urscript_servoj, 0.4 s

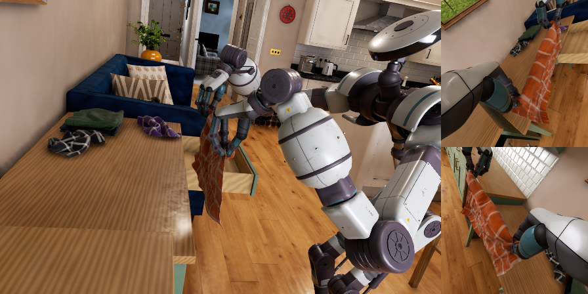R joints 85 47 -38 112 71 -82 11, 723 -172 1109, 6 5 -100, 77 64 8, 0, tips 21 50 152, 25 69 153, 5 65 155. L joints 75 36 -20 112 63 -97 3, 722 191 1107, 4 -4 -100, -76 64 -6, 0, tips 21 -46 153, 30 -63 155, 4 -58 153. Torso joints 442. Base. Camera 934 1031 1436, -21 -91 -35, -97 17 15
servoj([1.4847, 0.8248, -0.6577, 1.9624, 1.2320, -1.4291, 0.1845]) # right
rq_move(255) # right
set_thumb([0.021, 0.050, 0.152]) # right
set_index([0.025, 0.069, 0.153]) # right
set_middle([0.005, 0.065, 0.155]) # right
servoj([1.3168, 0.6263, -0.3431, 1.9474, 1.1020, -1.6848, 0.0441]) # left
rq_move(255) # left
set_thumb([0.021, -0.046, 0.153]) # left
set_index([0.030, -0.063, 0.155]) # left
set_middle([0.004, -0.058, 0.153]) # left
set_torso([0.442])
set_base([0.000, 0.000, 0.0000])

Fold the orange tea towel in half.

servoj([1.3980, 0.8340, -0.6931, 1.9654, 1.1809, -1.3862, 0.1673]) # right
set_thumb([0.026, 0.083, 0.136]) # right
set_index([0.029, 0.048, 0.144]) # right
set_middle([0.007, 0.052, 0.148]) # right
servoj([1.2209, 0.6337, -0.3709, 1.9536, 1.0520, -1.6458, 0.0184]) # left
set_thumb([0.027, -0.084, 0.136]) # left
set_index([0.028, -0.036, 0.141]) # left
set_middle([0.008, -0.048, 0.147]) # left
set_torso([0.441])
